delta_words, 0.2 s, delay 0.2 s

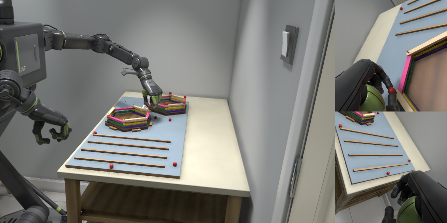R -316 417 834, 1 100 0, 83 -1 56, 8, tips 18 30 107, 18 64 108, 7 43 74, -10 40 66, -21 39 60. L -57 484 1384, 3 100 0, -62 2 78, 1, tips 18 -34 106, 18 -57 108, 6 -44 67, -10 -42 60, -21 -40 55. Base. Camera 557, 2 34 94, 100 -5 0

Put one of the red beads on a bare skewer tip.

R right 0 tipaway 0 open 1t500501499i500499500m499500500r500500500l500500500 L down 7 tipaway 0 close 1t500499499i501503499m500500500r500500500l500500500 B500500500
